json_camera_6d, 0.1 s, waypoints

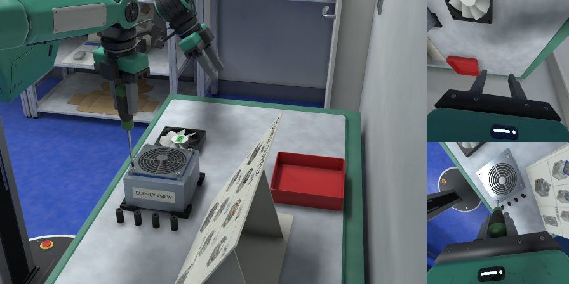R -185 -77 1150, 1 86 52, 83 28 -49, 29. L 8 -193 1471, 55 79 27, 30 -49 82, 50. Base. Camera 795, 0 -86 -52
{"right": {"position": [-0.185, -0.077, 1.150], "rotation": [0.560, -0.435, 0.706, 0.829, 0.278, -0.486], "gripper": 0.029}, "left": {"position": [0.008, -0.193, 1.471], "rotation": [-0.782, 0.368, 0.503, 0.297, -0.489, 0.820], "gripper": 0.050}, "base": [0.000, 0.000, 0.000]}

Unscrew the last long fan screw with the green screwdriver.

{"right": {"position": [-0.185, -0.077, 1.150], "rotation": [0.871, -0.262, 0.416, 0.492, 0.444, -0.749], "gripper": 0.000}, "left": {"position": [0.008, -0.193, 1.472], "rotation": [-0.783, 0.368, 0.503, 0.297, -0.489, 0.820], "gripper": 0.050}, "base": [0.000, 0.000, 0.000]}
